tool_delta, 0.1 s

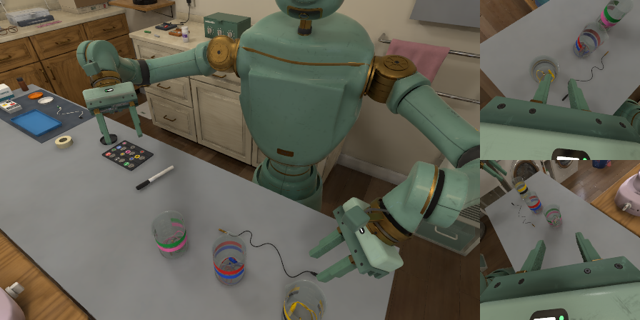R -276 375 528, 35 64 -69, -89 0 -45, 60. L 144 446 243, -56 83 -4, -10 -2 100, 34. Camera 593, 0 65 76, 100 0 0

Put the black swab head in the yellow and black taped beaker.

R500500500 L488517494491507512500
